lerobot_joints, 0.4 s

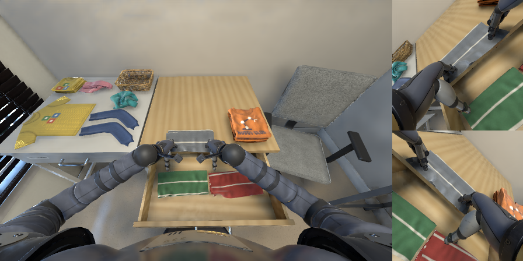R joints 18 29 -49 123 11 -81 47, 427 -70 818, -2 7 -100, 98 21 -1, 96, tips 15 -12 123, 21 106 124, 4 107 126, -12 107 121, -28 105 102. L joints 19 39 -49 125 15 -77 51, 426 118 817, -2 -6 -100, -98 18 1, 96, tips 15 12 123, 21 -105 124, 4 -106 125, -12 -107 122, -28 -105 102. Torso joints 703. Base. Head 0 52. Camera 124 0 1407, 62 0 -79, 0 -100 0
{"right_j1.pos": 18.4, "right_j2.pos": 29.2, "right_j3.pos": -49.3, "right_j4.pos": 122.7, "right_j5.pos": 10.8, "right_j6.pos": -81.1, "right_j7.pos": 47.0, "right_grip.pos": 100, "right_thumb_x.pos": 15.1, "right_thumb_y.pos": -12.3, "right_thumb_z.pos": 122.6, "right_index_x.pos": 21.3, "right_index_y.pos": 105.6, "right_index_z.pos": 124.1, "right_middle_x.pos": 4.0, "right_middle_y.pos": 107.0, "right_middle_z.pos": 125.7, "right_ring_x.pos": -12.3, "right_ring_y.pos": 106.7, "right_ring_z.pos": 121.2, "right_little_x.pos": -28.5, "right_little_y.pos": 104.7, "right_little_z.pos": 102.0, "left_j1.pos": 18.6, "left_j2.pos": 39.1, "left_j3.pos": -49.0, "left_j4.pos": 125.3, "left_j5.pos": 15.3, "left_j6.pos": -76.7, "left_j7.pos": 50.7, "left_grip.pos": 100, "left_thumb_x.pos": 14.8, "left_thumb_y.pos": 12.0, "left_thumb_z.pos": 122.9, "left_index_x.pos": 21.3, "left_index_y.pos": -105.4, "left_index_z.pos": 124.4, "left_middle_x.pos": 4.2, "left_middle_y.pos": -106.5, "left_middle_z.pos": 125.0, "left_ring_x.pos": -12.5, "left_ring_y.pos": -106.9, "left_ring_z.pos": 121.8, "left_little_x.pos": -28.4, "left_little_y.pos": -104.5, "left_little_z.pos": 102.1, "t1.pos": 702.7, "forward.pos": 0.0, "left.pos": 0.0, "turn_left.pos": 0.0, "pan.pos": 0.1, "tilt.pos": 52.1}

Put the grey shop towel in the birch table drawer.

{"right_j1.pos": 17.2, "right_j2.pos": 29.6, "right_j3.pos": -49.7, "right_j4.pos": 123.9, "right_j5.pos": 10.8, "right_j6.pos": -82.0, "right_j7.pos": 47.5, "right_grip.pos": 100, "right_thumb_x.pos": 15.1, "right_thumb_y.pos": -12.4, "right_thumb_z.pos": 122.5, "right_index_x.pos": 21.2, "right_index_y.pos": 105.6, "right_index_z.pos": 124.1, "right_middle_x.pos": 4.0, "right_middle_y.pos": 103.0, "right_middle_z.pos": 125.7, "right_ring_x.pos": -12.3, "right_ring_y.pos": 106.8, "right_ring_z.pos": 121.2, "right_little_x.pos": -28.3, "right_little_y.pos": 104.9, "right_little_z.pos": 102.2, "left_j1.pos": 17.2, "left_j2.pos": 39.8, "left_j3.pos": -49.3, "left_j4.pos": 126.8, "left_j5.pos": 15.3, "left_j6.pos": -77.6, "left_j7.pos": 51.3, "left_grip.pos": 100, "left_thumb_x.pos": 14.9, "left_thumb_y.pos": 12.1, "left_thumb_z.pos": 122.8, "left_index_x.pos": 21.3, "left_index_y.pos": -105.5, "left_index_z.pos": 124.3, "left_middle_x.pos": 4.8, "left_middle_y.pos": -102.1, "left_middle_z.pos": 126.1, "left_ring_x.pos": -12.4, "left_ring_y.pos": -106.4, "left_ring_z.pos": 121.9, "left_little_x.pos": -27.8, "left_little_y.pos": -104.2, "left_little_z.pos": 102.9, "t1.pos": 702.3, "forward.pos": 0.0, "left.pos": 0.0, "turn_left.pos": 0.0, "pan.pos": 0.0, "tilt.pos": 52.0}
